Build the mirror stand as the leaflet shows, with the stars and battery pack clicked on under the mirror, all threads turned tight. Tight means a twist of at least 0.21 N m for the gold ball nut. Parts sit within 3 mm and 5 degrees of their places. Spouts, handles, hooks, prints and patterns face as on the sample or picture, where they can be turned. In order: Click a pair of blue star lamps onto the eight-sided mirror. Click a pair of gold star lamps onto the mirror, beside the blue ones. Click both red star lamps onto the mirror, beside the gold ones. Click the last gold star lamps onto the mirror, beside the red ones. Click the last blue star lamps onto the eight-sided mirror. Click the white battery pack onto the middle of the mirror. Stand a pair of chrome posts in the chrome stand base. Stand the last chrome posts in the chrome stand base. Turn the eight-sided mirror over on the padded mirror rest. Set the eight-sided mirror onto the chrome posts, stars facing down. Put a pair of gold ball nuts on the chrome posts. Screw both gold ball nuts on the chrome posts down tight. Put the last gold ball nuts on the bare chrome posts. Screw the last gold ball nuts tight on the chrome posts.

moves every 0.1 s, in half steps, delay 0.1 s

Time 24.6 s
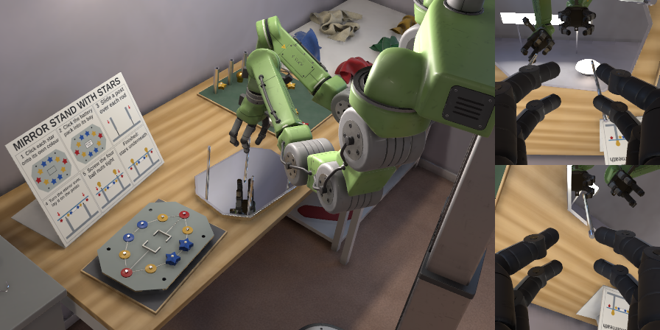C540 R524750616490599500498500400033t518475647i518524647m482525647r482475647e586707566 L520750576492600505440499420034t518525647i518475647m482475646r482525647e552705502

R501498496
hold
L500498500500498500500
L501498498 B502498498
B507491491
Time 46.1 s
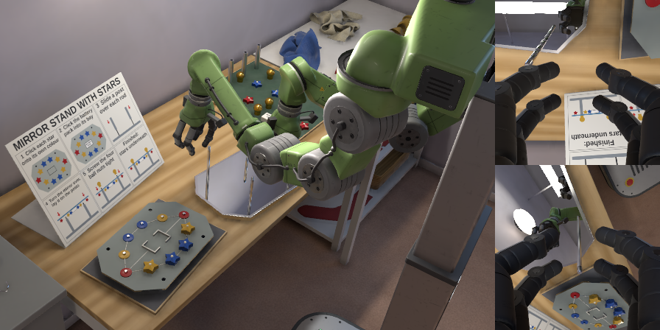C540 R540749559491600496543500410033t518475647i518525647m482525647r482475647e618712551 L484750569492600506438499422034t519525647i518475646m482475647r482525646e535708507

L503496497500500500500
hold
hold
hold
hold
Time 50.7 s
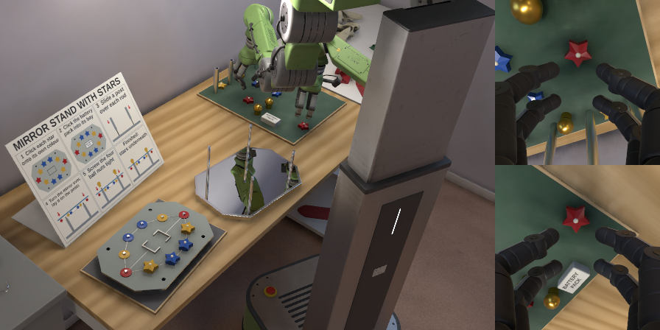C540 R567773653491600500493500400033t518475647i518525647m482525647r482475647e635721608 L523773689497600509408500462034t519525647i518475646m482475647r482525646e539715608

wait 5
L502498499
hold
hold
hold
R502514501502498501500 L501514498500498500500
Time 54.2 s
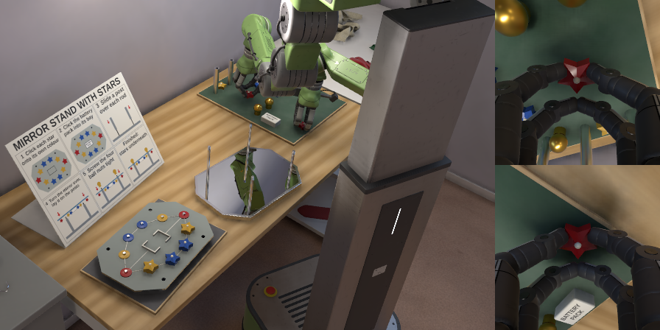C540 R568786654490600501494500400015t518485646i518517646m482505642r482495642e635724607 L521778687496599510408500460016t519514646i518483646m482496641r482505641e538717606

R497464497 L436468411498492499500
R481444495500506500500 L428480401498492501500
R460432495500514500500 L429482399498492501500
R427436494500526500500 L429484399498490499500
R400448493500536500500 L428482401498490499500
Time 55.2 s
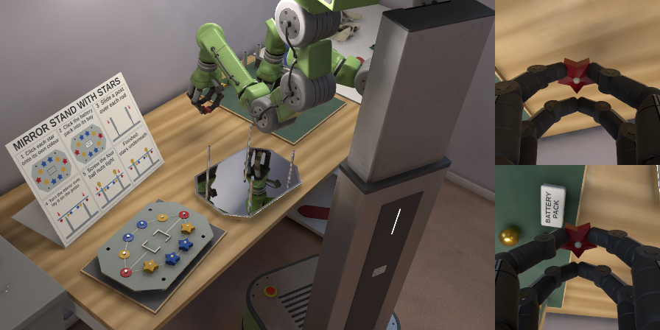C540 R531762651492600505451501413015t518485645i518517646m482505642r482495642e609717619 L485765637495599509415501447016t519514646i518483646m482496641r482505641e536723575

R389454489499542502500 L431482399498490501500
R394458491499540502500 L434482404500492500500
R403460491501536502500 L438484410500492500500
R429470494501526502500 L453486433498494501500
R455480496499518502500 L471490456498496501500
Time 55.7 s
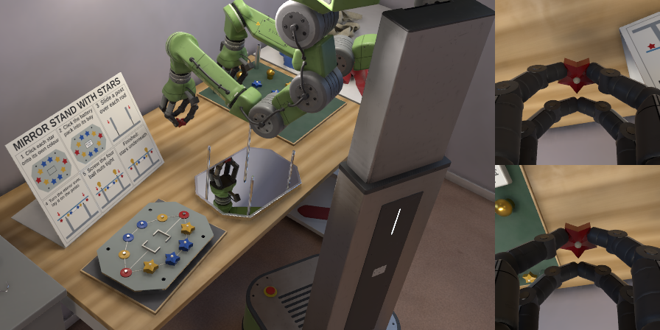C540 R503751648494600508424501435015t518485645i518517646m482505642r482495642e582705623 L467761612495599510420501441016t519514646i518483646m482496641r482505641e535722569

R484490499 L490494478
R498496501
L502498499498500501500
hold
hold
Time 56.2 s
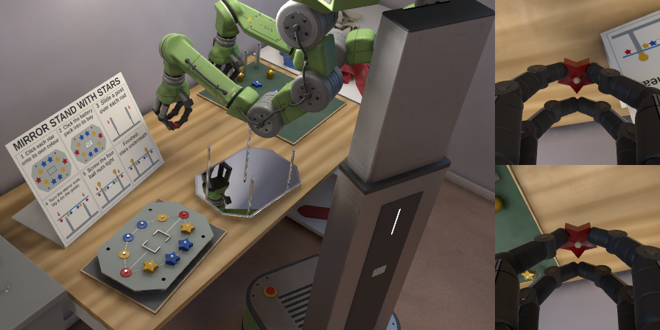C540 R499749648494600508420500440015t518485645i518517646m482505642r482495642e576700624 L464760608494599508420500440016t519514646i518483646m482496641r482505641e533721568

L502500499
R502498499
R504498499
R506498500
hold
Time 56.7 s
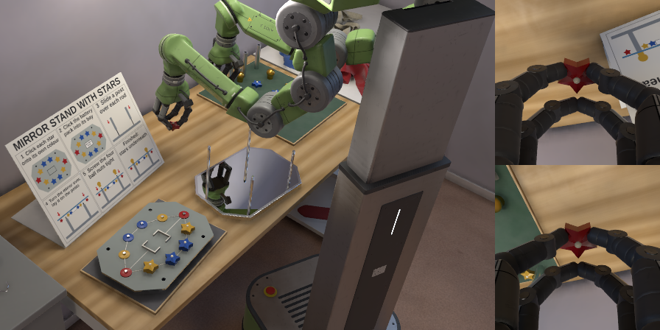C540 R499749648494600508420500440015t518485645i518517646m482505642r482495642e576701624 L464760608494600508420500440016t519514646i518483646m482496641r482505641e533721568

hold
hold
hold
B495504506
B486511516
B475518527
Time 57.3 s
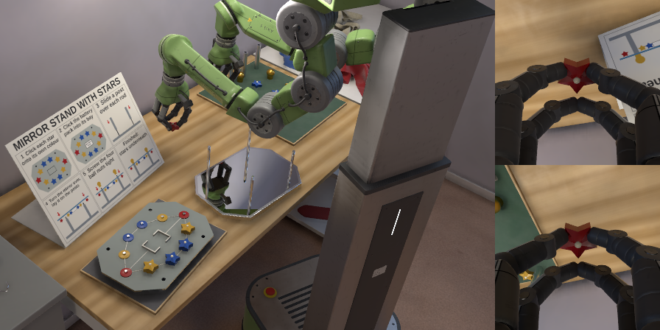C540 R497750645494600507422500438015t518485645i518517646m482505642r482495642e574701620 L463760603494600507421499438016t519514646i518483646m482496641r482505641e533721564

B465525536
B457530545
B451535552
B448536556
B447537556
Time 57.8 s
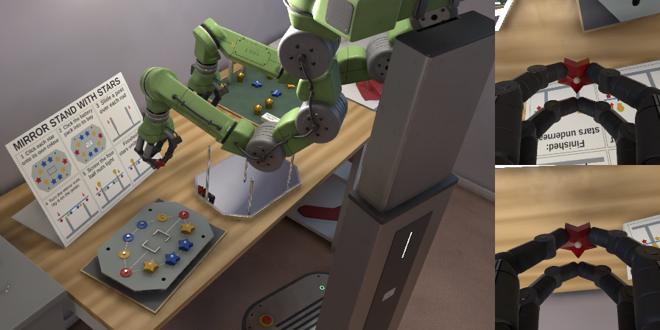C540 R483749596493600507433500426015t518485645i518517646m482505642r482495642e564701587 L457760550493599507433500426016t519514646i518483646m482496641r482505641e533721524

B449535555
Lt499471484i501542474 B452533551
B457530546
B465525538
B474519529
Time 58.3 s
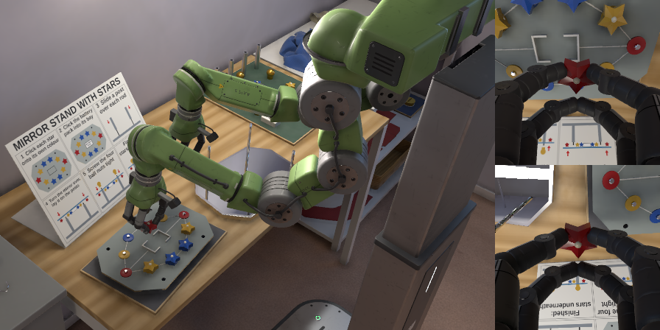C540 R478749548492599506447500415015t518485645i518517646m482505642r482495642e559701556 L460760499492599506447500415016t518515646i518483646m482496641r482505641e538721489

B484512518
hold
hold
hold
hold
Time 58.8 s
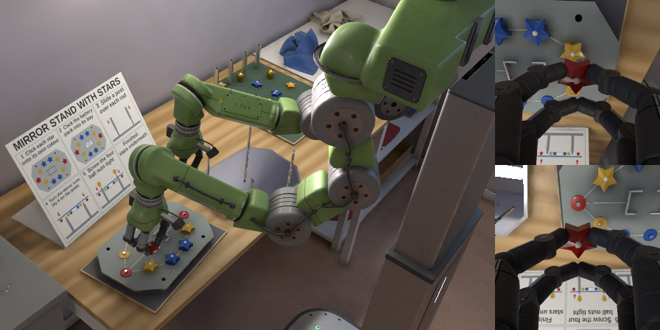C540 R478749537492600505450500413015t518485645i518517646m482505642r482495642e559701545 L463760486491599505450500413016t518515646i518483646m482496641r482505641e541721477

hold
hold
hold
hold
hold
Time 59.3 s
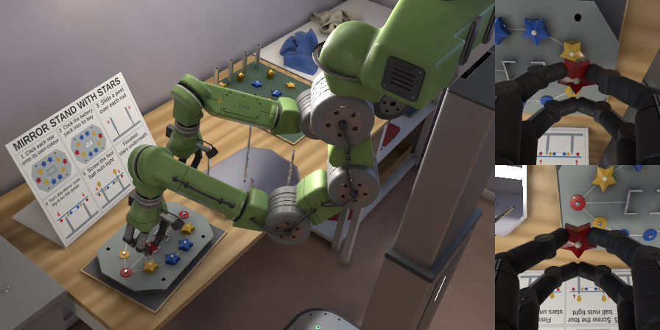C540 R478749536492600505450500413015t518485645i518517646m482505642r482495642e559701544 L462760486491599505450500413016t518515646i518483646m482496641r482505641e541721477

hold
L490502499
L476508495
L455514491501502502500
R502498499 L443518490501504504500
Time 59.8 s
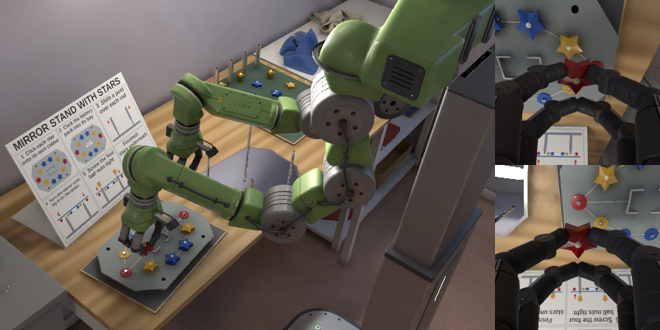C540 R478749537492600505450500413015t518485645i518517646m482505642r482495642e559701544 L459761486492600505450500413016t518515646i518483646m482496641r482505641e539721477

L448516494
L466510496
L486502498
L498498499
hold
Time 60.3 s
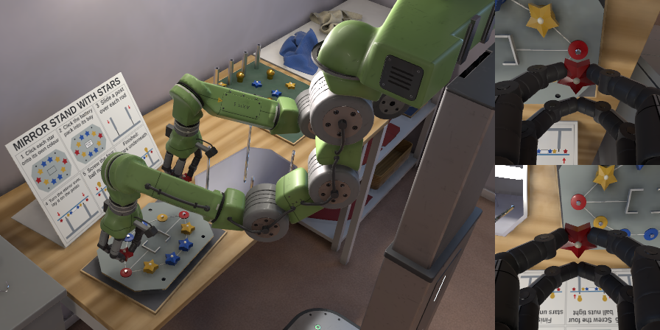C540 R478749537492600505450500413015t518485645i518517646m482505642r482495642e559701544 L448765484490599506449500414016t518515646i518483646m482496641r482505641e530720477

hold
hold
hold
L504498501
hold
Rt500530483i500459476
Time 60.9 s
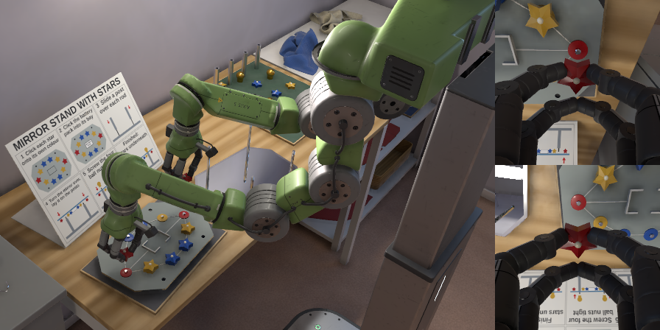C540 R478749537492600505450500413015t518485645i518517646m482505642r482495642e559701544 L448765484490599506449500414016t518515646i518483646m482496641r482505641e530720477

hold
hold
L502512499t501471484i499542474
L502526499500498500500i499542474
L501540498i499542474
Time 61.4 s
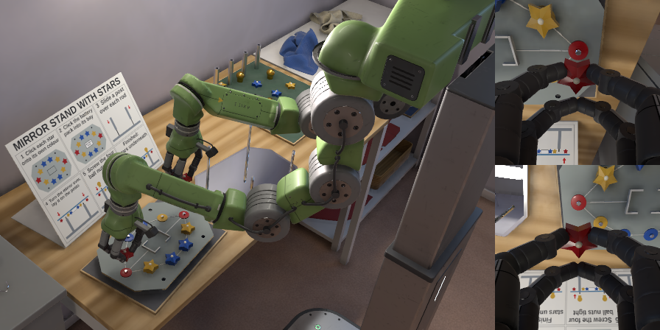C540 R478749537492600505450500413015t518486645i518517646m482505642r482495642e559701544 L448766484490599506449500414016t518515646i518483646m482496641r482505641e530721477

L501546496500496500500i499542474
L503540497i499542474
L502530499i499542474
L502520501i499542474
L502514501i499542474
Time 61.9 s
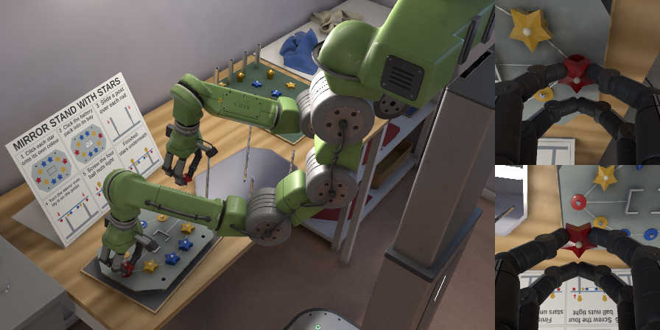C540 R478749537492600505450500413015t518486645i518517646m482505642r482495642e559701544 L448777484491599505451500413016t519515646i518483646m482496641r482505641e531723477

L504510501i499542474
L502510501i499542474
L504514501i499542474
L504516499i499542474
L504518499i499542474
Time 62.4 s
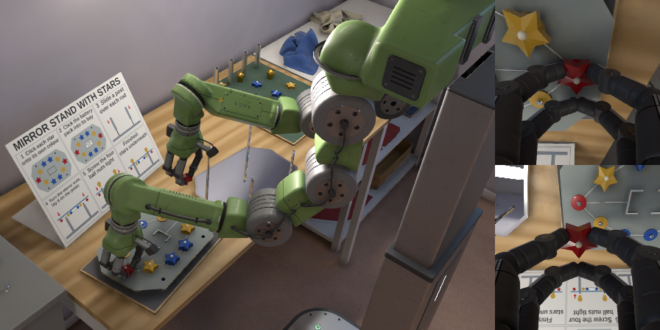C540 R478749537491600505450500413015t518486645i518517646m482505642r482495642e559701544 L448779484490599505451500413016t519514646i518483646m482496641r482505641e531724477

L504520499i499542474
hold
hold
L504508499t500484493i500523490m500515492r500485492
R498502499 L504496499t500499500i500501500m500501500r500499500
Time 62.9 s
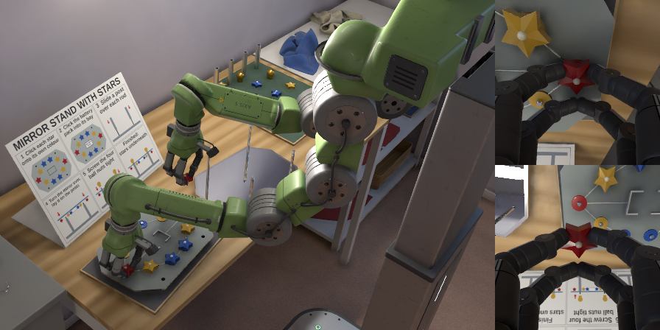C540 R479749537491600505450500413015t518486645i518517646m482505642r482495642e559701544 L448779484490599505451500413015t519514645i518483645m482496641r482505641e531723477

R501512498 L504486499t500501500i500499500m500499500r500501500
R504528499 L504474499t500502500m500499500r500501500
R507550498 L504450501t500501499i500499499m500499499r500501499
R507568498498502501500 L506436502t500503500i500499500m500498500r500502500
R505560497 L505446504498500499500t500507500i500493500m500488502r500512502
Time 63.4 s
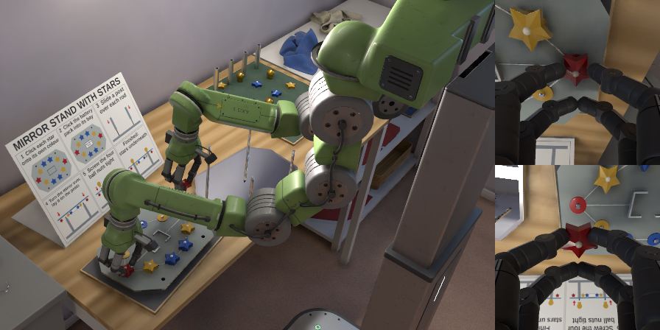C540 R478756536492600505450501413015t518486645i518517646m482505642r482495642e559703544 L448774484490599505451500413020t519517646i518481646m482493642r482508642e531723477

R502540499 L503464503499500498500t500507501i500495501m500485504r500514504
R502520499 L501480502i500496501m500486504r500513504
Lm500491503r500508503
Lt500501500m500495501r500505501
hold
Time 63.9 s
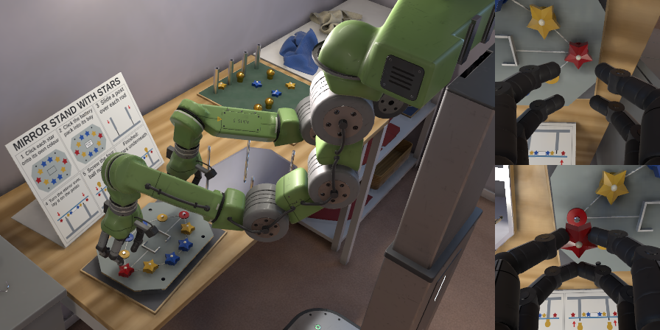C540 R478766536492600504450499414015t518486645i518517646m482505642r482495642e560706545 L448766484491599505451500413033t519524646i518475647m482478646r482522646e530720477

hold
hold
R501516502498498499500
R501534502496498501500
R503546503
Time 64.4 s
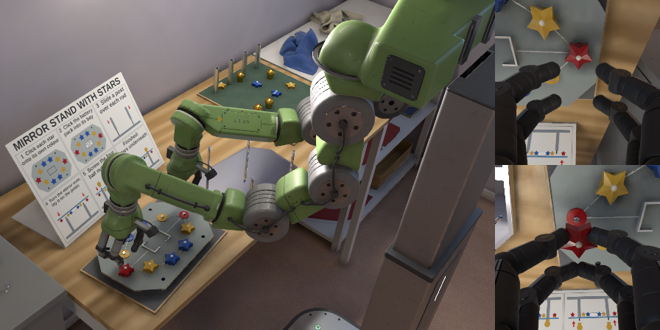C540 R478767536492600504450499413015t518486645i518517646m482505642r482495642e560706545 L449765484491599505451500413033t519524646i518475647m482475646r482525646e529720477

R503548503498498501500
R503538503
R504524501
R502516501
R502514501
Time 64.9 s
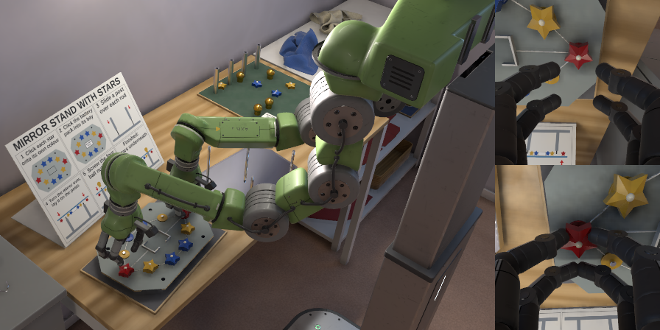C540 R478778536491600502451497413015t518486645i518517646m482505642r482495642e560708545 L448766484491599505451500413033t519524646i518475647m482475646r482525646e529720477

R502512501
R504516501
R504518501 L500500500
R506520502
R506520502t500528485i500457474
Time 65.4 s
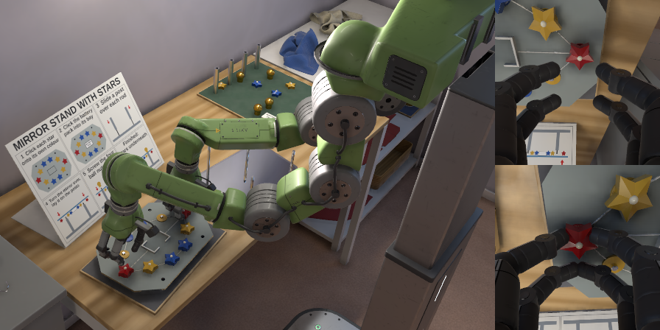C540 R478779536491600501451497413015t519486645i518517646m482505642r482495642e559707545 L449765484491599505451500413033t519524646i518475647m482475646r482525646e529720477

R506520502
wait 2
R506508502t500515494i500476490m500484492r500516492 Lt500506500i500494500m500494500r500506500
R506496502t500501500i500499500m500499500r500501500 Lt500512500i500488500m500488500r500511500
R506482502t500499500i500501500m500501500r500499500 Lt500516500i500483500m500484500r500516500
R506464502t500499500i500501500m500501500 Lt500518500i500482500m500482500r500518500
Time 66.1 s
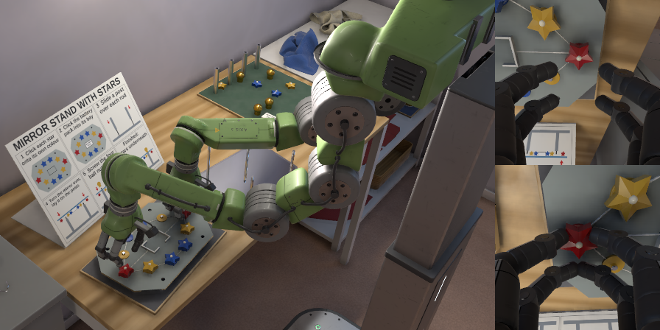C540 R478779536492600501451497413018t519485646i518519647m482506643r482494643e560708546 L448766484491599505451500413048t519532646i518468647m482468646r482532647e529721477

R504434501t500498499i500500499m500501499r500499499 Lt500518500i500481500m500481500r500519500
R506416502t500497500m500505501r500495501 L506494502t500518500i500481500m500481500r500519500
R505408504t500491501i500506500m500514503r500486503 L503492511498498501500t500518500i500481500m500481500r500519500
R507412510500496500500m500515503r500485503 L501486527t500516500i500483500m500483500r500517500
R514424537500484500500m500512503r500488503 L497476553493496504500
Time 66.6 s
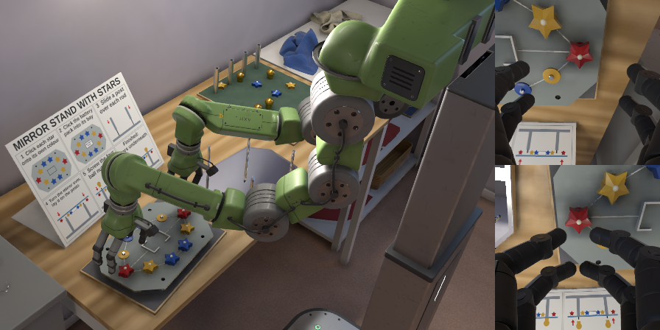C540 R479762537491600501451497413023t519481646i518520646m482512644r482488643e561706546 L449765485491599504451499413099t519558647i518443647m482443647r482557647e529720477

R525442567502474499500m500507501r500493501 L497466576490494506500
R538466594502464499500m500504501r500496501 L497456593488492507500
R546486611502456499500 L497452599486492506500
R548498617502452499500 L498452601486492506500
R546500617502452499500 L496452601488492507500
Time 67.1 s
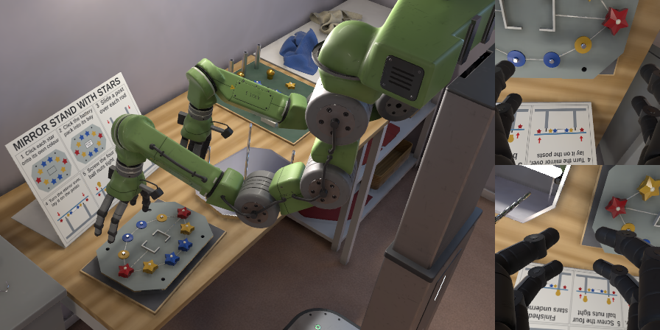C540 R485750555490599500476498403033t519475646i518525647m482524646r482476646e567706554 L447756505486599494456488411121t519568647i518432647m482432647r482568647e525717486

R546500615502452501500 L496454601488492507500
R545500613502454501500 L495454598488492505500
R544506608504456499500 L497456593488492505500
R539516596504462499500 L499460583490492506500
R525526559502476501500 L500470560493494504500
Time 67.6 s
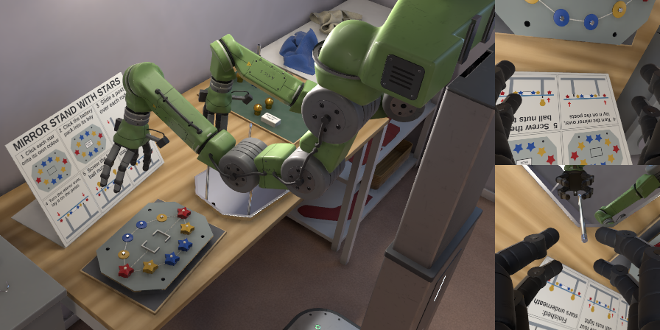C540 R497750586490599497519499402033t519475646i518525647m482525646r482475646e575707566 L445744531482596480465475410121t519568647i518432647m482432647r482568647e517707502

R512530522502490501500 L500480537495498503500
R504520501 L502490515
hold
R501500496500500500500
hold
